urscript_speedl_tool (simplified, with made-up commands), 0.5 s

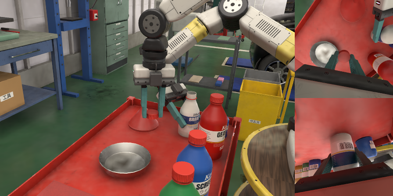R 166 434 828, 50 56 -66, 79 0 61, 67. L 26 350 713, 1 100 0, 99 -1 13, 36. Camera 1344, 1 39 92, 100 -3 0

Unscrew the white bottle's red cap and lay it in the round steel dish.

right: speedl(in_tool([0.000, 0.000, 0.001, 0.00, 0.00, 0.00]), a=5)
right: rq_move(33)
left: speedl(in_tool([-0.093, -0.137, 0.142, 0.00, 0.00, 0.00]), a=5)
left: rq_move(255)
